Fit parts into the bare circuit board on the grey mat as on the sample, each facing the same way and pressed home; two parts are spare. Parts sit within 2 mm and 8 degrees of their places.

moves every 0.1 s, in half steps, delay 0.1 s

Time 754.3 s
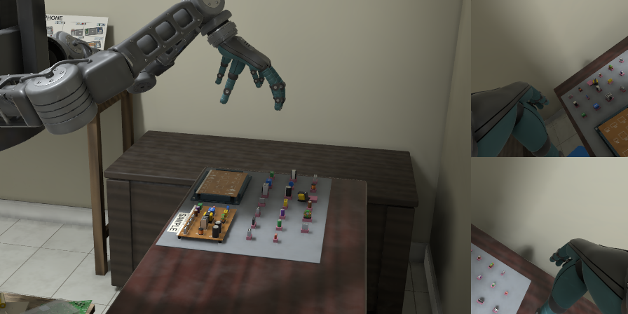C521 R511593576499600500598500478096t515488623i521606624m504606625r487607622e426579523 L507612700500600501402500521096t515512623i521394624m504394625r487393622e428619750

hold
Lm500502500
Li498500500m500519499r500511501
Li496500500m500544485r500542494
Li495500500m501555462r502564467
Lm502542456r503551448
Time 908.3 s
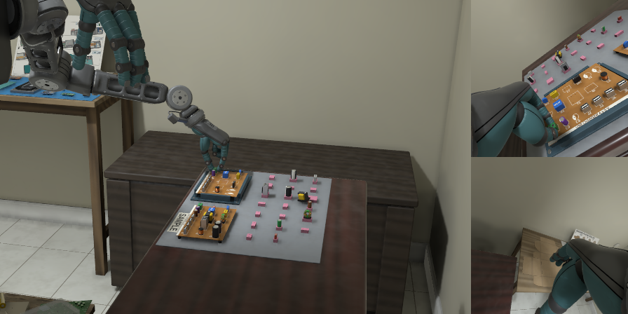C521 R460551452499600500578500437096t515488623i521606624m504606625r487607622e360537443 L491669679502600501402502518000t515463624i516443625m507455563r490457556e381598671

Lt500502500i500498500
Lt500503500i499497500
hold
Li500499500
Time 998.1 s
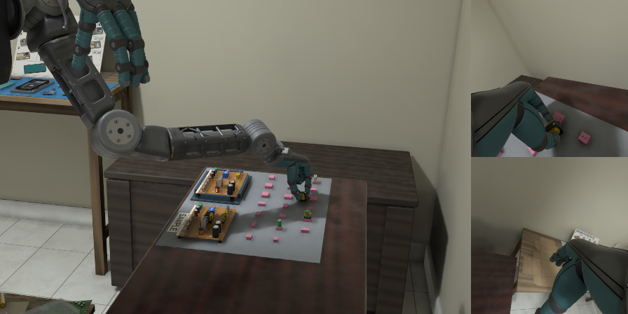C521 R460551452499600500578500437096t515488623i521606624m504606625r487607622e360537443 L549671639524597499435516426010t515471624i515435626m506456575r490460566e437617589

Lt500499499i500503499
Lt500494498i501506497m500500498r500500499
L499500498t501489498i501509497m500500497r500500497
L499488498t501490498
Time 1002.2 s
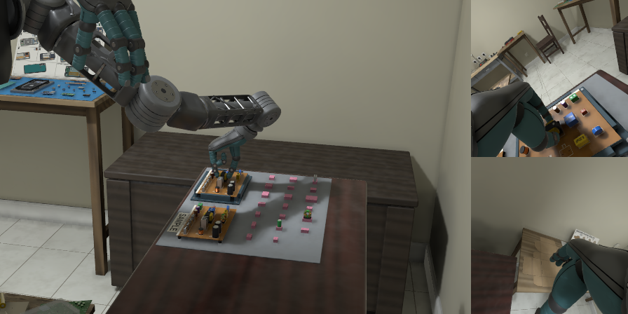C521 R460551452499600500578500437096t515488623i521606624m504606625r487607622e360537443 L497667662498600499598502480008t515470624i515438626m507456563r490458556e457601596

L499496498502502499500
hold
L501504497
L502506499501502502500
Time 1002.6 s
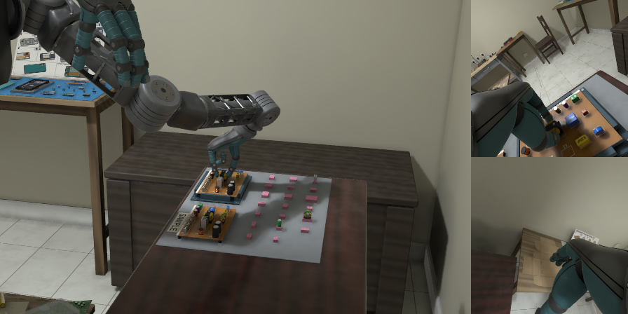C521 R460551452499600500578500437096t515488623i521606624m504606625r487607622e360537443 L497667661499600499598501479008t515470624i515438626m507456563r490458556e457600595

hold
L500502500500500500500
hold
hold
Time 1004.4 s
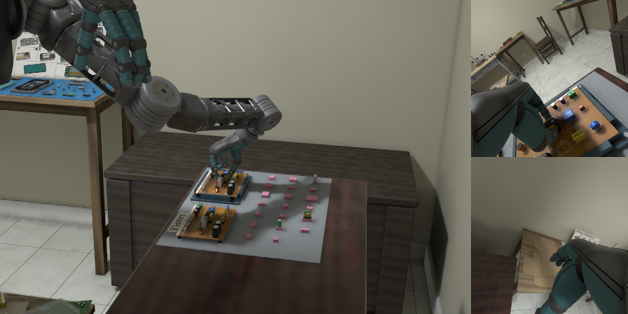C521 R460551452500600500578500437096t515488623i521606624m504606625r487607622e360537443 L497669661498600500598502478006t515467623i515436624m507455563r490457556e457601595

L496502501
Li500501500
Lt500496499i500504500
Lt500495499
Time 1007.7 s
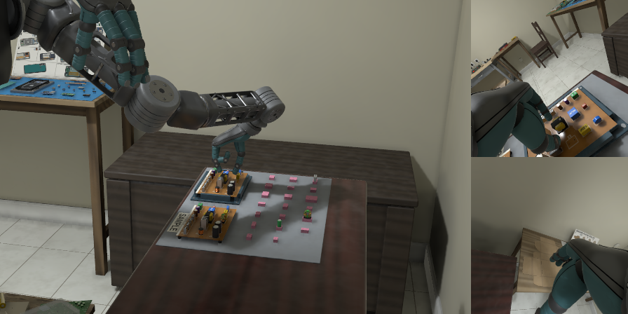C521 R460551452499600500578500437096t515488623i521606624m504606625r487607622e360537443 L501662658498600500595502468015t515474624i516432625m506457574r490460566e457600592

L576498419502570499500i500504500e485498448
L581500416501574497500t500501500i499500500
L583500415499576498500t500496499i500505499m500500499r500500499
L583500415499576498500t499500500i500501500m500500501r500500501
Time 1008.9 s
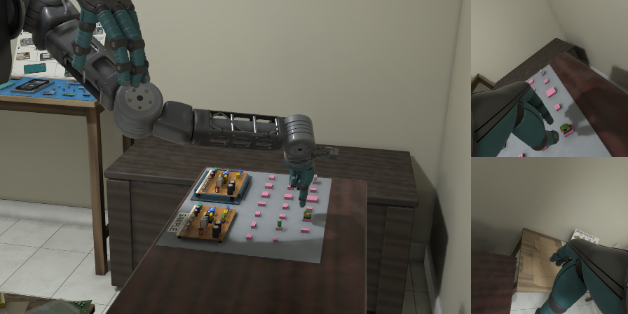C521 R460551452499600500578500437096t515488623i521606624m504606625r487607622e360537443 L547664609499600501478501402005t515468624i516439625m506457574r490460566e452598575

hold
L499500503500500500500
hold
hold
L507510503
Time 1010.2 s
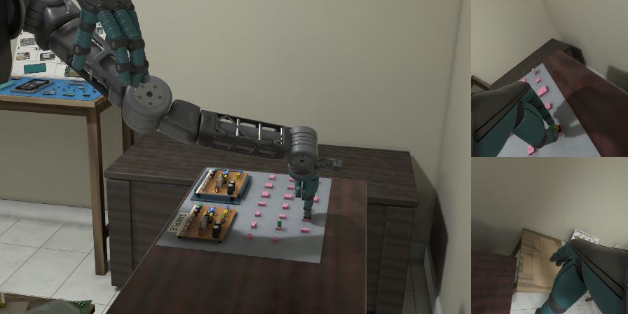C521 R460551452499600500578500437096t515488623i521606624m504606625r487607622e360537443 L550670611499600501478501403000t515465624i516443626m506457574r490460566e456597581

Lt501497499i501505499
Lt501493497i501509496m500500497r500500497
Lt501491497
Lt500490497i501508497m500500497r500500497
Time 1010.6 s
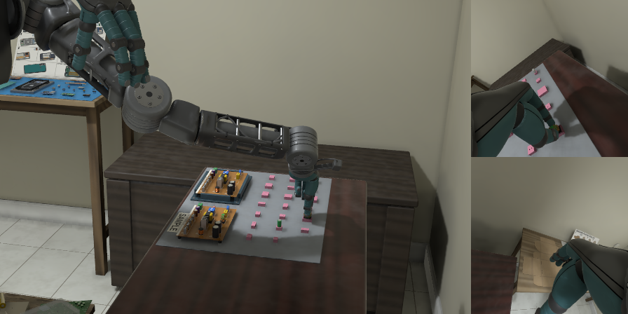C521 R460551452499600500578500437096t515488623i521606624m504606625r487607622e360537443 L550670611499600501478501403000t515465624i516445625m506457572r490460564e456597581

L499502498m500500497r500500497
Lt501491498m500500497
Lt501492498i502509497m500500497r500500497
hold
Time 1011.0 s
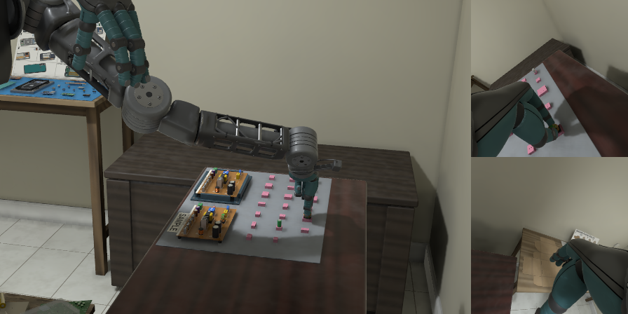C521 R460551452499600500578500437096t515488623i521606624m504606625r487607622e360537443 L550670610500600501478501403000t515463624i516445626m506457569r490460561e456597581

Lm500500497r500499497
L499496498
L499486498
L496474505500496500500i501510497m500500497r500499498
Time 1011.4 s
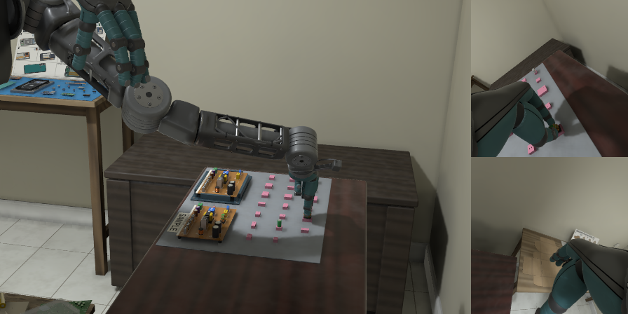C521 R460551452499600500578500437096t515488623i521606624m504606625r487607622e360537443 L549670610499600501478501403000t515463624i517445626m506456566r490459558e455597581

L488466515500486500500
L475466531500472500500
L456474550500454500500i501509497m500499499r500499499
L441486567500438500500e505496504
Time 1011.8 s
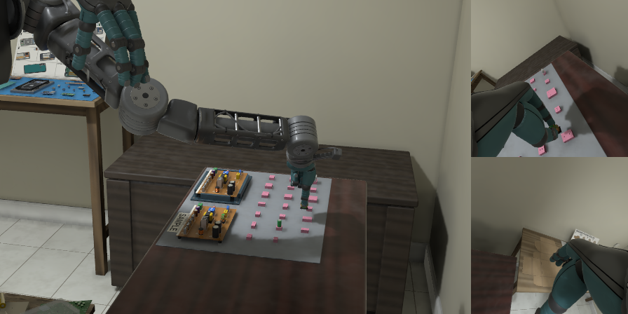C521 R460551452499600500578500437096t515488623i521606624m504606625r487607622e360537443 L545663615500600501493501400000t515464624i517445626m506456563r490458556e454598578

L435494576500430500500
L433498577501426502500
L432500578501426502500
L433498580501426502500
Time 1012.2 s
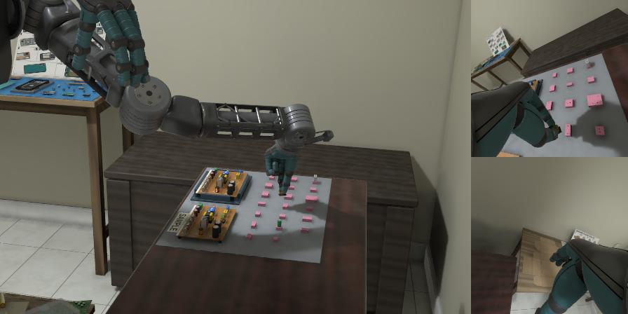C521 R460551452499600500578500437096t515488623i521606624m504606625r487607622e360537443 L531662631500600501544501410000t515464624i516445626m506455563r490457555e456597583

L432500578501426502500
L432500578501426502500
L432500578499428503500
L437502572499432503500e520490552
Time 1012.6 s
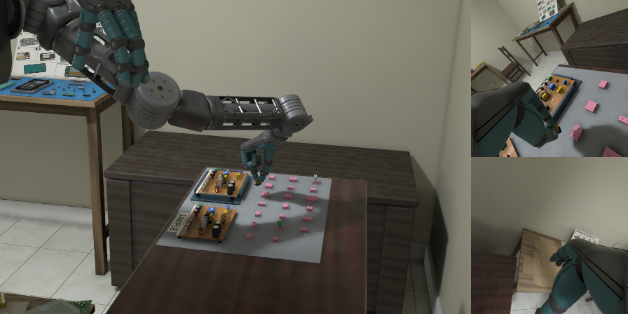C521 R460551452499600500578500437096t515488623i521606624m504606625r487607622e360537443 L516662648499600501585501447000t515464624i516445626m506455563r490457555e460597593

L449510560500444500500e518490546
L464516543500460500500e507496541
L479518523501478502500
L491516508501492502500
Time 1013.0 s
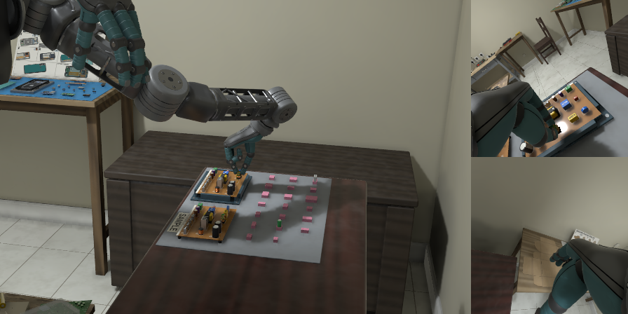C521 R460550452499600500578500437096t515488623i521606624m504606625r487607622e360537443 L506664660499600501598501482000t515464624i516445626m506455563r490457555e462596601

hold
L500502500t502492498
hold
hold
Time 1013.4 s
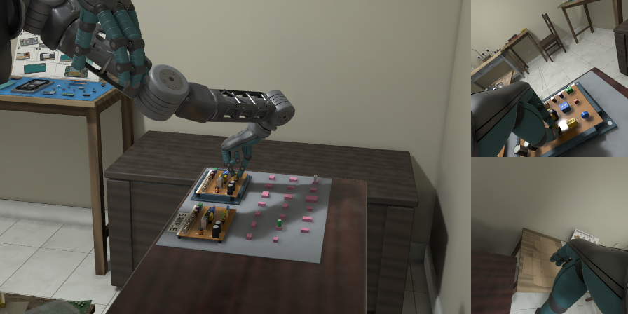C521 R460551452499600500578500437096t515488623i521606624m504606625r487607622e360537443 L506665660498600501599502484000t515464624i516445626m506455563r490457555e462596602

hold
hold
L503500501
hold
hold
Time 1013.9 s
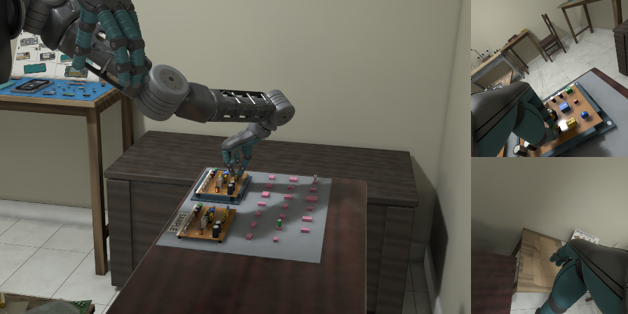C521 R460551452499600500578500437096t515488623i521606624m504606625r487607622e360537443 L506666660498600501599502484000t515464624i516445626m506455563r490457555e462596602

L500498500
hold
L500500500
L498502501499500496500
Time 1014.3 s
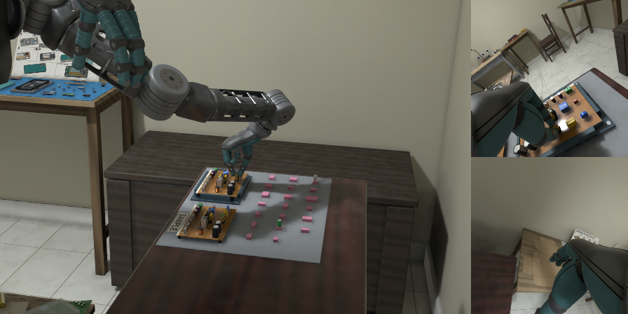C521 R460551452499600500578500437096t515488623i521606624m504606625r487607622e360537443 L506665660498600501599502484000t515464624i516445626m506455563r490457555e462596602

L496504501500502493500
L496506501500502493500
L497506499
L500504500
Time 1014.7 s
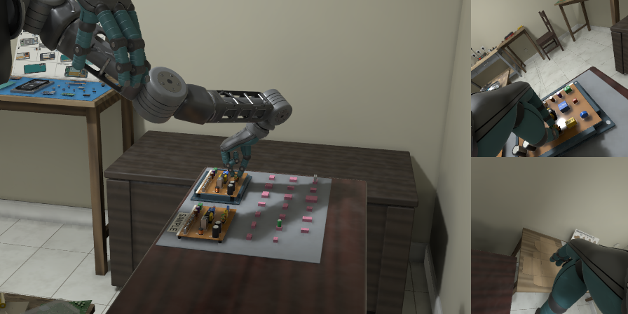C521 R460551452499600500578500437096t515488623i521606624m504606625r487607622e360537443 L505666660502600501598498483000t515464624i516445626m506455563r490457555e461597600

L500504500
hold
L500502500
hold
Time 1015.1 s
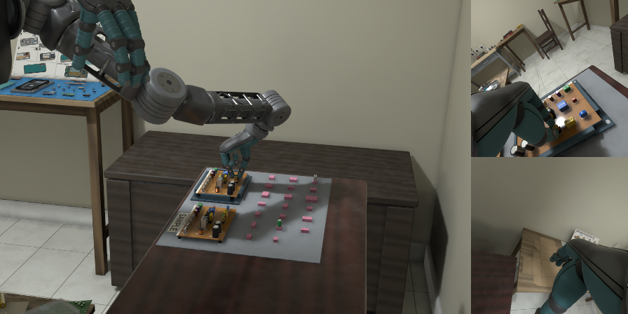C521 R460551452499600500578500437096t515488623i521606624m504606625r487607622e360537443 L505667660503600501598497483000t515464624i516445626m506455563r490457555e461597600

hold
hold
L500504500t503480492i503519491m500500502r500501502
L499508498t505465482i507533480
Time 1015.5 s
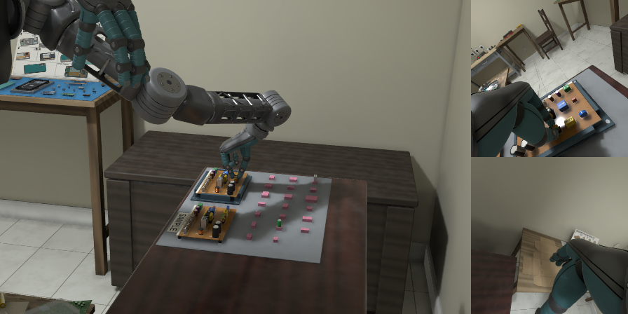C521 R460551452499600500578500437096t515488623i521606624m504606625r487607622e360537443 L505667660503600501598497483000t515464624i516445626m506455563r490457555e461597600

L496512498t507455471i508543468m500500501
L495518496t507456472m500500499r500499500
L495524492r500499499
L492524491i510543469
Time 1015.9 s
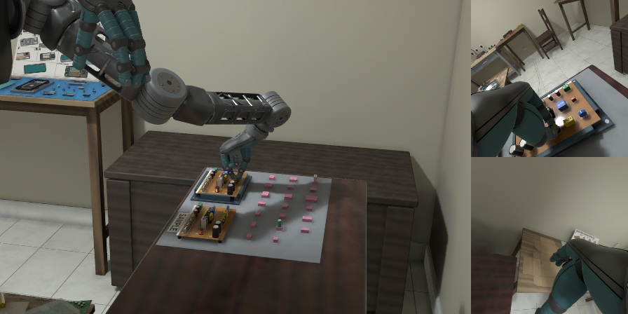C521 R460551452500600500578500437096t515488623i521606624m504606625r487607622e360537443 L506668661503600501599497483000t514462623i517446625m506455564r490458557e460598600

Lt508458473
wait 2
L493516493t504476490i505525488
L494510494t501500500i500501500
L495506496t500502500i500498500
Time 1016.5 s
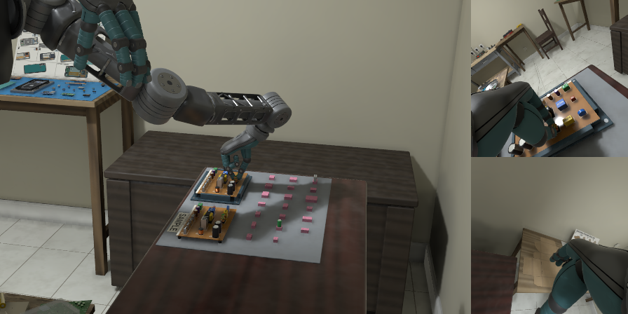C521 R460551452500600500578500437096t515488623i521606624m504606625r487607622e360537443 L506668661503600502599497483000t514462623i516446625m506455563r490457556e460598600

L496504498t500503499i500495500
Lt500504500i499493500m500500502r500501502
Lt501504500m500501505r500501505
Li499494501m500501504r500501505
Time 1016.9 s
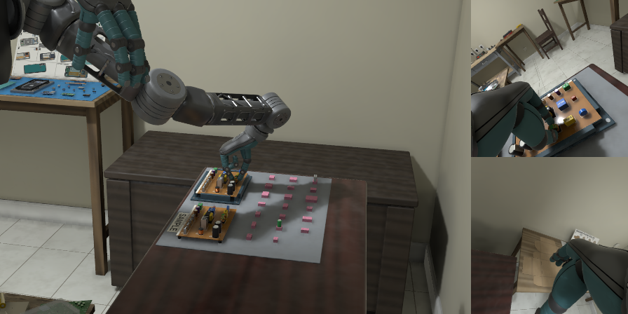C521 R460551452499600500578500437096t515488623i521606624m504606625r487607622e360537443 L505668660503600501598497483002t514466623i516443625m506455564r490457557e460598600

Lt501501501i499494501m500501507r500501506
L498500501i498493501r500501505
L498494501i498492501m500500505r500501504
L498488501r500501502
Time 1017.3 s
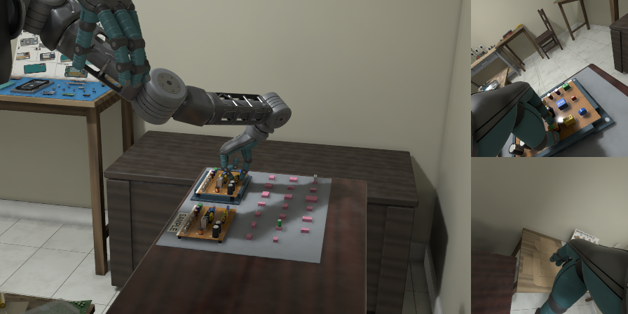C521 R460550452500600500578500437096t515488623i521606624m504606625r487607622e360537443 L506668660503600501598497483005t515469624i516440625m507457572r490459564e460597600

L497474499i499493501m500500502
L499464498i499495501
L500474500i500499501
Li500503500
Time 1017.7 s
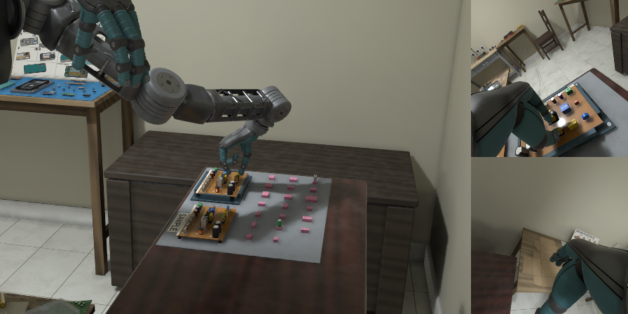C521 R460551452499600500578500437096t515488623i521606624m504606625r487607622e360537443 L505663660503600501598497483009t515469625i515433626m507457574r490460566e461597598

Li501504500
L500500500i500503499
L502496499
L501476502500510500500
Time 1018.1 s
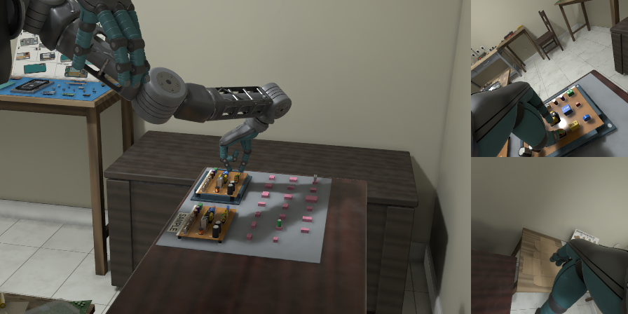C521 R460551452499600500578500437096t515488623i521606624m504606625r487607622e360537443 L505662660503600501598497483007t515469625i515437626m507457574r490460566e461596598

L501454504500522500500
L502454506500540500500e489506464
L504464509500556500500t500506500i500494500e481516460
L504476509500564500500t500518500i500482500
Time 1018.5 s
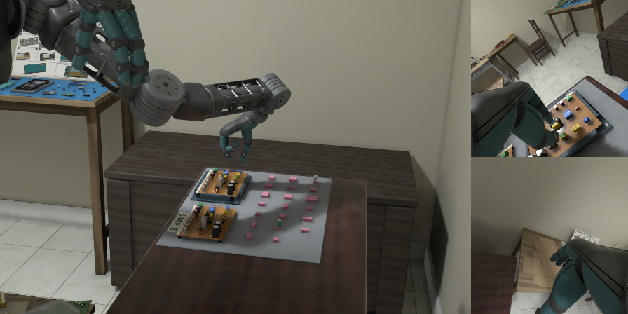C521 R460551452499600500578500437096t515488623i521606624m504606625r487607622e360537443 L506654661503600500594497467007t515469625i515437625m507457574r490460566e460597593

L502486511503568501500t500521500i500479500
L503494512503570501500
L503498512500570500500
L503498512500568500500
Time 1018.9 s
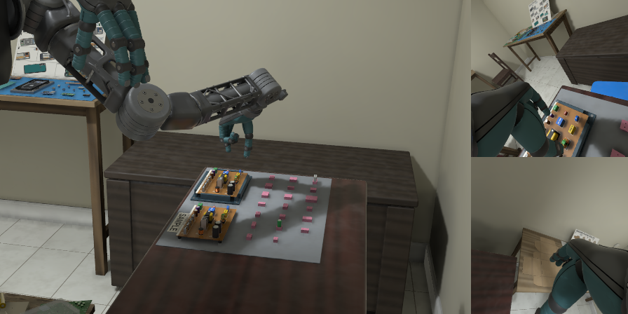C521 R460551452499600500578500437096t515488623i521606624m504606625r487607622e360537443 L506651663502600499567498425036t515488625i515417625m507457574r490460566e452604585

L505500511502568499500
L504502509502570499500
L502500511500570500500
L503500512500568500500
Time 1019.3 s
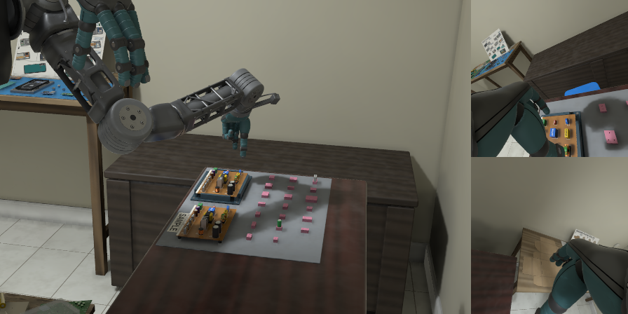C521 R460551452499600500578500437096t515488623i521606624m504606625r487607622e360537443 L507651666501600498514498401039t515491625i515416625m507457574r490460566e440612582

L504500514502568499500
L503500512502570499500
L502500511500570500500
L505498511500570500500
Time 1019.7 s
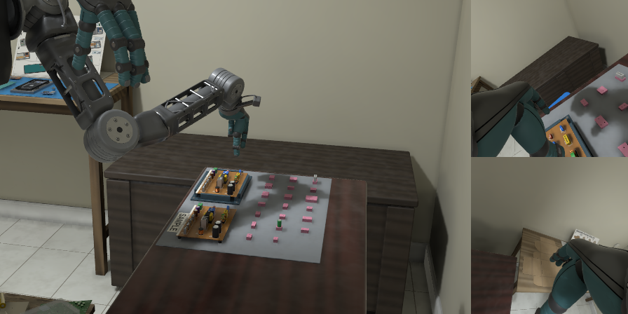C521 R460551452499600500578500437096t515488623i521606624m504606625r487607622e360537443 L508651668500600498469498405039t515491625i515416625m507457574r490460566e435617584

L505498511502570499500
L504500509501570497500
L502500511499568498500
L503500512500568500500
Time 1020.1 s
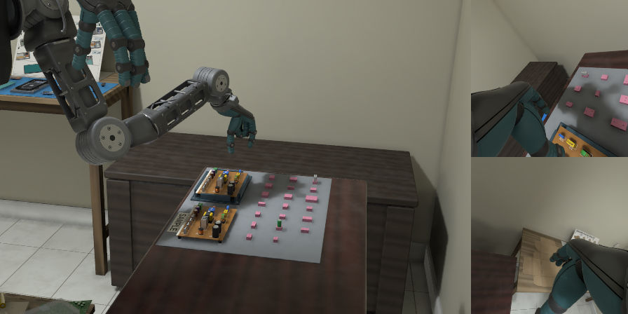C521 R460551452499600500578500437096t515488623i521606624m504606625r487607622e360537443 L509650671499600499426499433039t515491625i515416625m507457574r490460566e429623594

L505500511500570500500
L505500511499570498500
L503500512499570498500
L503500512500570500500e505488573
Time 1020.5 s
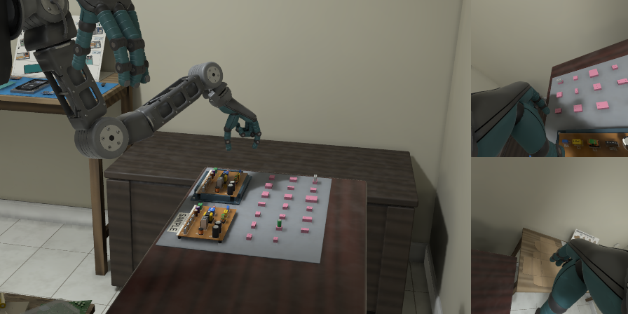C521 R460551452499600500578500437096t515488623i521606624m504606625r487607622e360537443 L510650673499600500402498478039t515491625i515416625m507457574r490460566e425625610

L505500511500570500500
L507500510499568498500
L502500511499568498500
L502500511500568500500
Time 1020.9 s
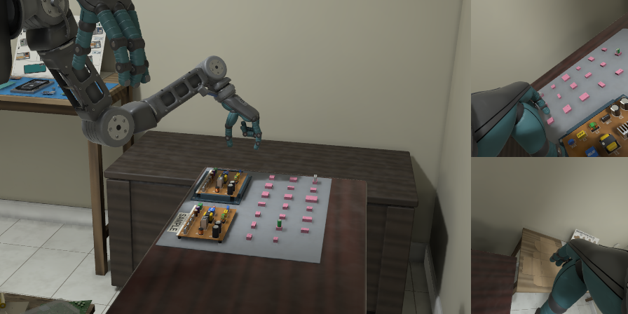C521 R460551452499600500578500437096t515488623i521606624m504606625r487607622e360537443 L511651676498600500405498530039t515491625i515416625m507457574r490460566e427622627

L503500512500568500500
L505502511500568500500
L504506509499562498500
L503508508499546498500
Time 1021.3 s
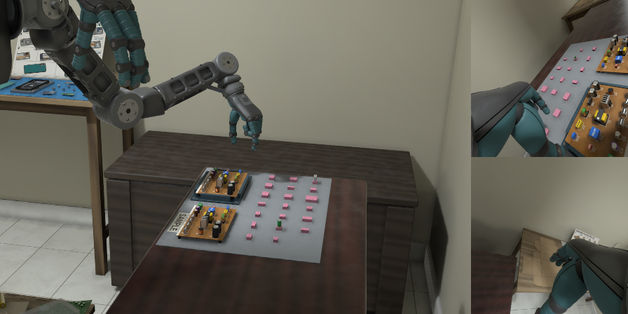C521 R460551452499600500578500437096t515488623i521606624m504606625r487607622e360537443 L511651678499600501432498573039t515491625i515416625m507457574r490460566e431614642

L501510504500528500500
L498508501500514500500
L500504500
hold
